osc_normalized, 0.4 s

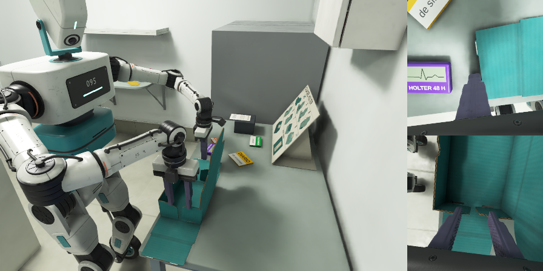R 496 -129 83, 2 6 -100, 100 -1 2, 50. L 474 248 20, 0 2 -100, 0 -100 -2, 0. Base. Camera 727 -694 650, -23 85 -47, 97 26 0

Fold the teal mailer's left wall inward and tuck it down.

[0.000, 0.000, 0.000, 0.000, 0.000, 0.000, 0.19, -0.003, -0.032, 0.178, -0.345, 0.007, 0.003, 1.00, 0.000, 0.000, 0.000]
